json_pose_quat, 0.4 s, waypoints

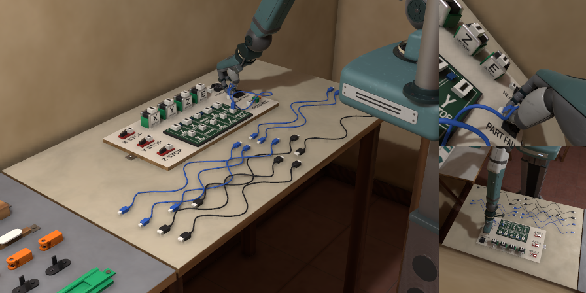R 732 -29 41, 6 -14 -99, 99 13 4, 0, tips 13 38 123, 16 58 125, 6 45 63. Base. Camera -654 1175 867, 67 -56 -49, -65 -76 -1
{"arm": {"position": [0.732, -0.029, 0.041], "rotation": [0.070, 0.659, 0.748, -0.033], "gripper": 0.000, "thumb": [0.013, 0.038, 0.123], "index": [0.016, 0.058, 0.125], "middle": [0.006, 0.045, 0.063]}, "base": [0.000, 0.000, 0.000]}

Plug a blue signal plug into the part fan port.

{"arm": {"position": [0.733, -0.029, 0.058], "rotation": [0.068, 0.656, 0.750, -0.037], "gripper": 0.010, "thumb": [0.015, 0.028, 0.125], "index": [0.015, 0.065, 0.125], "middle": [0.006, 0.044, 0.074]}}
